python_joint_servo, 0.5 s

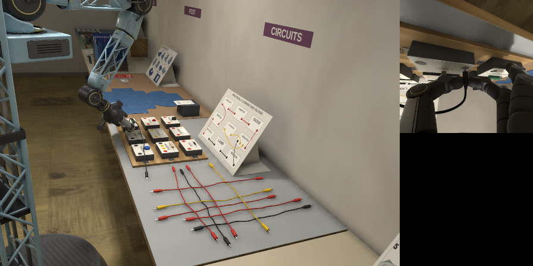R joints -1 84 4 131 8 -82 -84, 531 20 70, 73 -6 -68, 14 99 6, 6, tips 0 -17 156, 30 94 176, 0 12 160, -30 94 177. Torso joints 808. Base. Camera -431 -1201 712, 72 58 -39, 65 -75 8
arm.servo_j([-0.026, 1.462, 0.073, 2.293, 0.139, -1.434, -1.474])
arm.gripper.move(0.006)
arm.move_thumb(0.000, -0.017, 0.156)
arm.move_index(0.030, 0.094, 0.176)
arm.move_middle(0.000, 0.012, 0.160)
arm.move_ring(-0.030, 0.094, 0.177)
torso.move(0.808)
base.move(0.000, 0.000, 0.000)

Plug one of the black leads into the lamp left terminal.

arm.servo_j([-0.027, 1.471, 0.073, 2.283, 0.139, -1.432, -1.473])
arm.gripper.move(0.000)
arm.move_thumb(0.000, -0.003, 0.148)
arm.move_index(0.030, 0.093, 0.176)
arm.move_middle(0.000, -0.011, 0.146)
